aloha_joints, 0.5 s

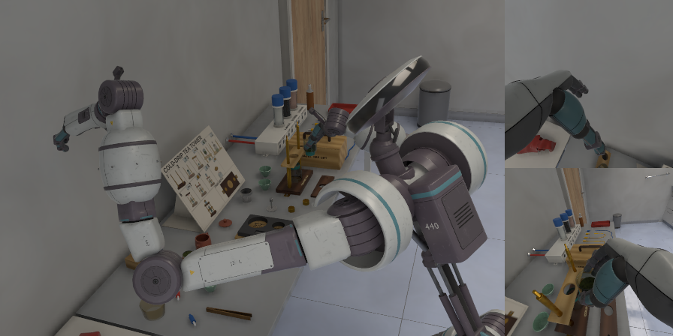R joints 61 56 -24 115 21 -87 113, 788 -439 217, 59 20 -78, 32 -95 0, 49, tips 21 19 153, 33 88 155, 9 89 154. L joints 98 52 -11 101 41 -109 77, 755 506 603, 54 -33 -77, -53 -85 0, 119, tips 21 14 152, 30 -130 154, 6 -130 154. Torso joints 409. Base. Camera -566 1073 1189, 67 -58 -47, -69 -72 -8
[1.708, 0.907, -0.194, 1.771, 0.720, -1.907, 1.351, 1.00, 0.021, 0.014, 0.152, 0.030, -0.130, 0.154, 0.006, -0.130, 0.154, 1.058, 0.986, -0.427, 2.006, 0.365, -1.521, 1.977, 0.41, 0.021, 0.019, 0.153, 0.033, 0.088, 0.155, 0.009, 0.089, 0.154, 0.409, 0.000, 0.000, 0.000]

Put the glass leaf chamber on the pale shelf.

[1.707, 0.907, -0.193, 1.772, 0.721, -1.907, 1.351, 1.00, 0.021, 0.013, 0.152, 0.030, -0.130, 0.154, 0.006, -0.130, 0.154, 1.152, 0.893, -0.483, 1.888, 0.321, -1.509, 1.930, 0.29, 0.023, 0.038, 0.151, 0.033, 0.078, 0.153, 0.008, 0.081, 0.152, 0.409, 0.000, 0.000, 0.000]
